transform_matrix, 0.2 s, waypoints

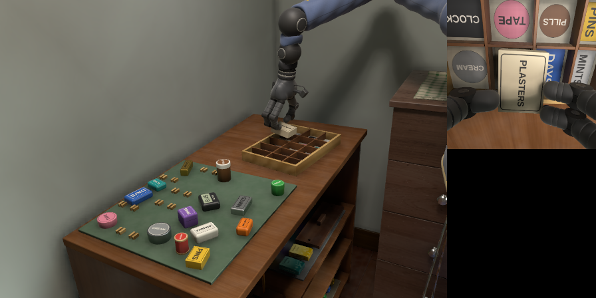R 655 -420 82, 13 -5 -99, 36 93 0, 45, tips 0 -35 159, 15 32 160, -15 32 160. Camera 322 901 597, 36 -84 -40, -93 -36 -7
matrix: -0.923 0.361 0.134 0.655 0.358 0.933 -0.048 -0.420 -0.142 0.004 -0.990 0.082; gripper: 0.045; thumb: 0.000 -0.035 0.159; index: 0.015 0.032 0.160; middle: -0.015 0.032 0.160

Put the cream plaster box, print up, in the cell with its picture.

matrix: -0.930 0.336 0.147 0.656 0.331 0.942 -0.058 -0.436 -0.158 -0.005 -0.987 0.076; gripper: 0.030; thumb: 0.000 -0.031 0.158; index: 0.015 0.029 0.159; middle: -0.015 0.029 0.159
